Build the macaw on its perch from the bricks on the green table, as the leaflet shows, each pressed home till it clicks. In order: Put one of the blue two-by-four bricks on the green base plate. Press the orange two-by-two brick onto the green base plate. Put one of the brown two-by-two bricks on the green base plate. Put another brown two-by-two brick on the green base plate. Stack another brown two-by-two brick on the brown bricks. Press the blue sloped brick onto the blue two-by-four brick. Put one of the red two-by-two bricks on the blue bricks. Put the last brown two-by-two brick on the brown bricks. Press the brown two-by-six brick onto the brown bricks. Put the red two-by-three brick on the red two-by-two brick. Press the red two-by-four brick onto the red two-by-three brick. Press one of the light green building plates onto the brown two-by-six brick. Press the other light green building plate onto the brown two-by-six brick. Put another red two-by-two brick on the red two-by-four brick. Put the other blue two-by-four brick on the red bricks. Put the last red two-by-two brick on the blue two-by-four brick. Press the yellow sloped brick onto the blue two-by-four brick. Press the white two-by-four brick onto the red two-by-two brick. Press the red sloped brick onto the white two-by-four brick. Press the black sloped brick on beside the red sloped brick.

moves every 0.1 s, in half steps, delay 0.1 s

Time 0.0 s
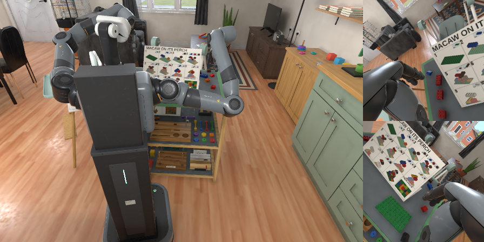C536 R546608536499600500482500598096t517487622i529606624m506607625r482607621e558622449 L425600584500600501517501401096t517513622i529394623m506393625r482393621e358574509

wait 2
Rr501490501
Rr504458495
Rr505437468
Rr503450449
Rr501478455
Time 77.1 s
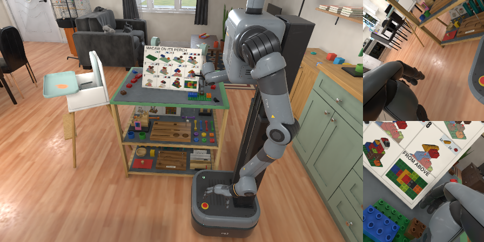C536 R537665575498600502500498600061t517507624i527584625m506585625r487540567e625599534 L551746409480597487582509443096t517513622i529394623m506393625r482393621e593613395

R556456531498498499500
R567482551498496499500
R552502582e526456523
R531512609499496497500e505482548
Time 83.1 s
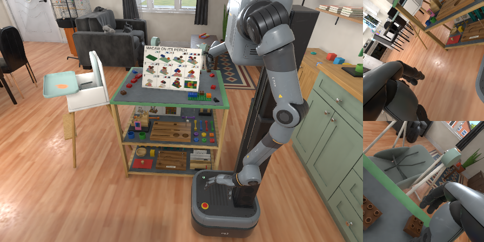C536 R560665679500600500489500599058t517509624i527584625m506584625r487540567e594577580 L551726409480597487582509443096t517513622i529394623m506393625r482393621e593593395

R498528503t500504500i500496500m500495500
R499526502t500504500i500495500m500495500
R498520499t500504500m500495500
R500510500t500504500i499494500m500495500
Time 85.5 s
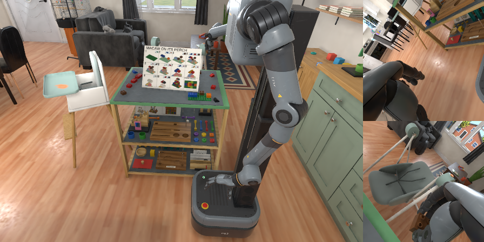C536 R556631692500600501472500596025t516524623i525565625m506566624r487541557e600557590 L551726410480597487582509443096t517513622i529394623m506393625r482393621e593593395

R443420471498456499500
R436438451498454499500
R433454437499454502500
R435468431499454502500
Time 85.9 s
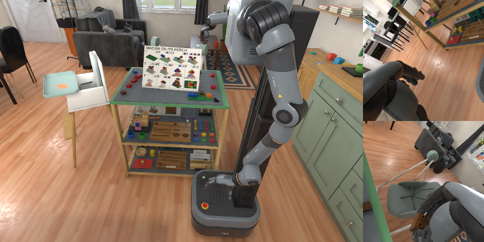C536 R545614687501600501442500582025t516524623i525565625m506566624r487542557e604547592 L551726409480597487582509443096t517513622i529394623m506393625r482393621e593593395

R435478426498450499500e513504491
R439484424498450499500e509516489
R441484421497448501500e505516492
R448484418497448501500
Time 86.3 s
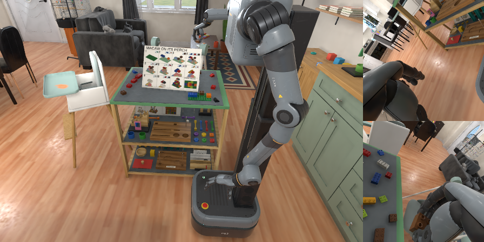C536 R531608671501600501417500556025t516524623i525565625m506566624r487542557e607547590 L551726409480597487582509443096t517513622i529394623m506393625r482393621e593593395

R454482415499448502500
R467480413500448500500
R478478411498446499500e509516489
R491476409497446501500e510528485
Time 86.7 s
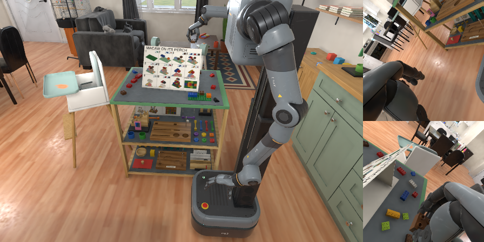C536 R521604653500600501402500520025t516524623i525565625m506566624r487542557e609548588 L551726409480597487582509443096t517513622i529394623m506393625r482393621e593593395

R502474409497446501500
R519474410498446499500e518522478
R532476411498446499500e519528474
R536486412497448498500e520526472
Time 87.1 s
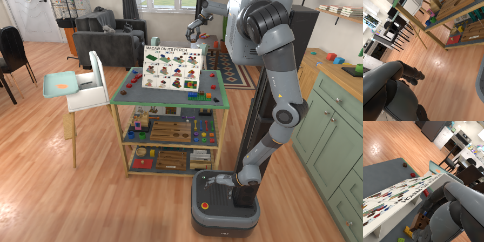C536 R521598633500600501402500479025t516524623i525565625m506566624r487542557e613552584 L551726409480597487582509443096t517513622i529394623m506393625r482393621e593593395

R537502410497448498500e515536469
R535522411497448498500e513536468
R528538414498448499500
R522552419499450497500t506531489r500501500
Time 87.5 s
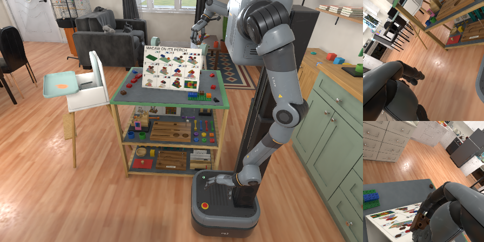C536 R529598614499600501418500443025t516524623i525565625m506566624r487542557e617559577 L551726409480597487582509443096t517513622i529394623m506393625r482393621e593593395

R518562422498450496500
R515570424497452498500
R510574428498454499500
R509580430500454500500
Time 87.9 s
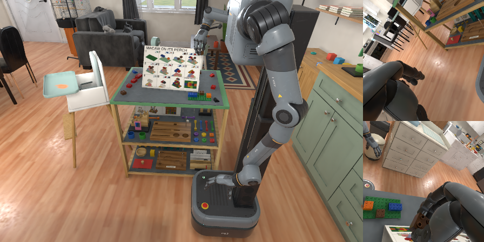C536 R533610597500600500444500417025t518524623i525566625m506565624r486543557e619561574 L551726409480597487582509443096t517513622i529394623m506393625r482393621e593593395

R506582433500456500500
R505584432500458500500
R505586432500462500500t502531489m500487495
R505590432500466500500
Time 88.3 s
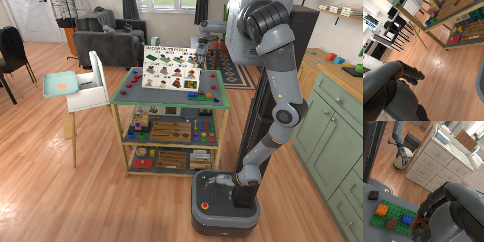C536 R535628582500600500475500403025t519524623i525566625m506565624r486543557e617564574 L551726409480597487582509443096t517513622i529394623m506393625r482393621e593593395

R504590434500470500500
R504588434500480500500
R504586437500492500500
R505574444500498500500
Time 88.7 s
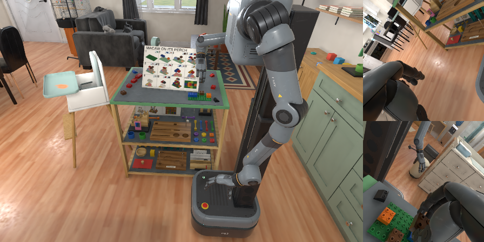C536 R536648567500600500496500400025t517524623i525566625m506566625r486543557e613569574 L551726409480597487582509443096t517513622i529394623m506393625r482393621e593593395

R503558457
R502538471
R502522482
R501510491
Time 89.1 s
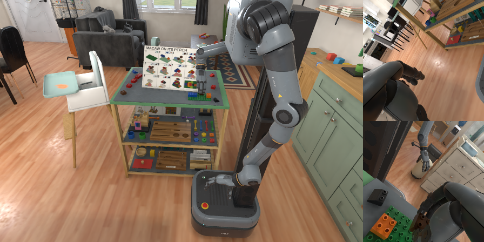C536 R537661558500600500497500400025t517524623i525566625m506566625r486543557e611574570 L551726409480597487582509443096t517513622i529394623m506393625r482393621e593593395

hold
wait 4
R499500502
hold
hold
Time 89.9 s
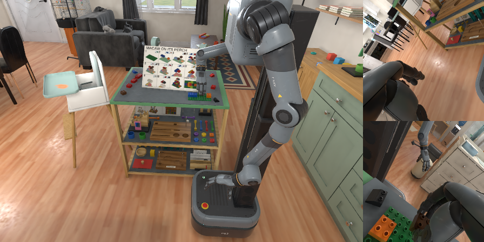C536 R537662557500600500497500400025t517524623i525566625m506566625r486543557e611575570 L551726409480597487582509443096t517513622i529394623m506393625r482393621e593593395

hold
R504510498
R509520494
R508526495500498500500
R504528498
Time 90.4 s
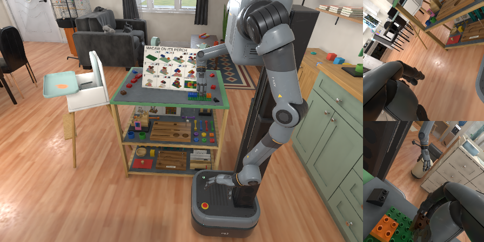C536 R537665556500600500497500400025t517524623i525566625m506566625r486543557e611575569 L551726409480597487582509443096t517513622i529394623m506393625r482393621e593593395

R501524503
R500516504
R498506496
R495500490
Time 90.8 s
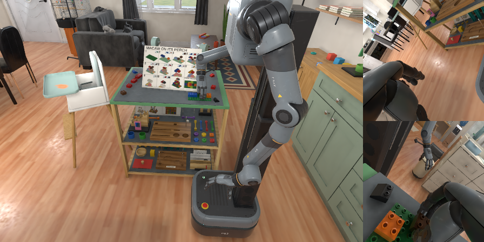C536 R538670557500600500498500400025t517524623i525566625m506565624r486543557e609577569 L551726409480597487582509443096t517513622i529394623m506393625r482393621e593593395

R500500493
R508502503
R508500510
R506498509
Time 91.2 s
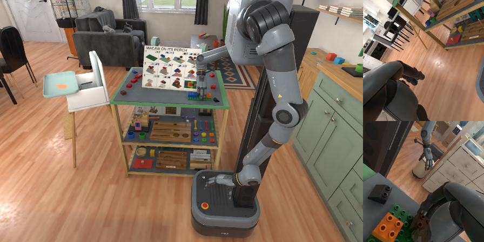C536 R538670555500600500498500400025t517524623i525566625m506566625r486543557e610577569 L551726409480597487582509443096t517513622i529394623m506393625r482393621e593593395

R499500502
R493504496
R492502495
R492500497
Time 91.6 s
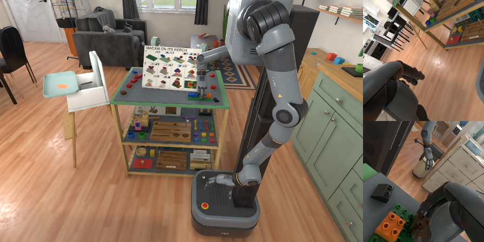C536 R538670556500600500498500400025t517524623i525565625m506565624r486543557e609577569 L551726409480597487582509443096t517513622i529394623m506393625r482393621e593593395

R501500498
R508502498
R506502499
R502504501
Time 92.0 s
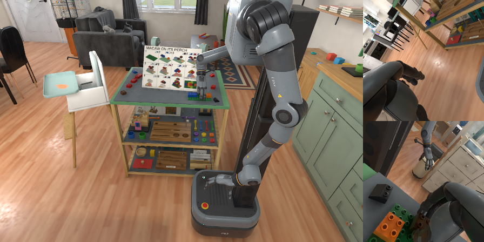C536 R538670556500600500498500400025t517524623i525565625m506566625r486543557e610577569 L551726409480597487582509443096t517513622i529394623m506393625r482393621e593593395

R500510500
R500514500
R502516501
R502514501
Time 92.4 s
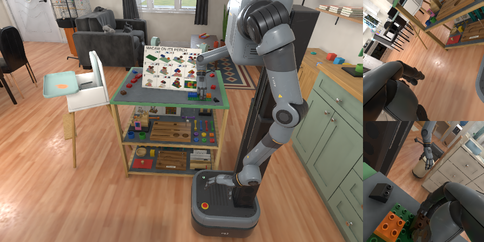C536 R538671556500600500498500400025t517524623i525565625m506565624r486543557e609577569 L551726409480597487582509443096t517513622i529394623m506393625r482393621e593593395

R502514501
Rm500485494
R502508501
R502500501
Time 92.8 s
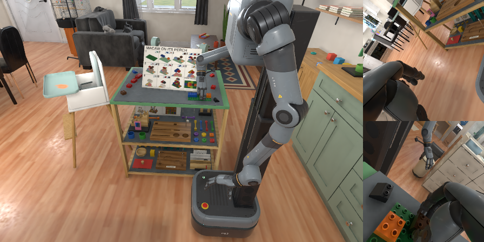C536 R538671556500600501498501400025t517523623i525565625m506565624r486543557e609577569 L551726409480597487582509443096t517513622i529394623m506393625r482393621e593593395

hold
hold
hold
Rt502524493i499486496m500489496
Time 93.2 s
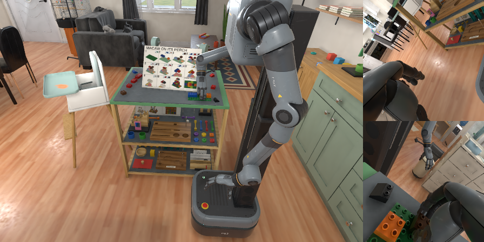C536 R538671556500600500498500400025t517523623i525565625m506565624r486543557e609577569 L551726409480597487582509443096t517513622i529394623m506393625r482393621e593593395

Rt501508499i500495499m500496499
Rt500499500i500501500m500501500
Rt500499500i500501500m500501500
Rt500499500i500502500m500502500
Rt500498500i500502500m500502500
Rt500495500i501507500m500506500r500499502
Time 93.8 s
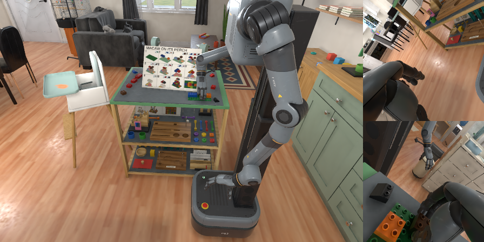C536 R538671556500600500498500400030t517521623i525568625m506568625r486543557e609577569 L551726409480597487582509443096t517513622i529394623m506393625r482393621e593593395

Rt500490500i501511500m500511500r500499505
Rt500487500i501515499m500515500r500499505
Rt500492500r500499505
Rr500499505
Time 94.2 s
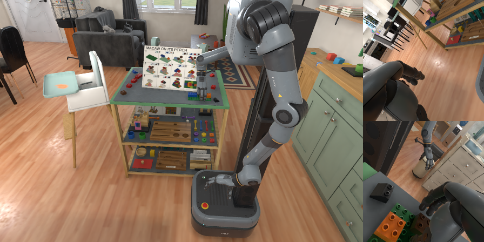C536 R538671556500600500498500400053t517512624i527582625m506581625r487542561e609577569 L551726409480597487582509443096t517513622i529394623m506393625r482393621e593593395

Rr500499504
hold
hold
R500498500
R500486500r500500501
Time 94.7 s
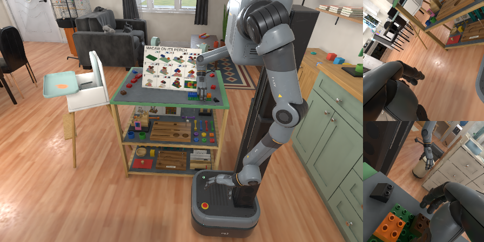C536 R538671556500600500498500400060t517508623i527585624m506585625r487541566e609577569 L551726409480597487582509443096t517513622i529394623m506393625r482393621e593593395

R497472501500502500500
R489452503500506500500t500501500
R479434503500514500500
R458428507500530500500
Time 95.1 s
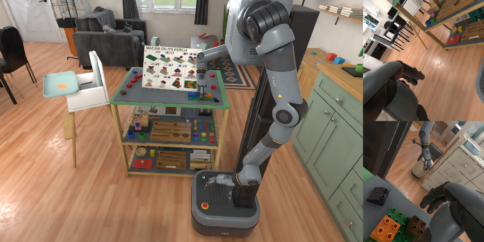C536 R537665556500600500496500400060t517508623i527585624m506585625r487541567e611575570 L551726409480597487582509443096t517513622i529394623m506393625r482393621e593593395

R441436508500544500500
R426450508500554500500
R421466509499558502500e490532475
R418478510499560502500e484540469
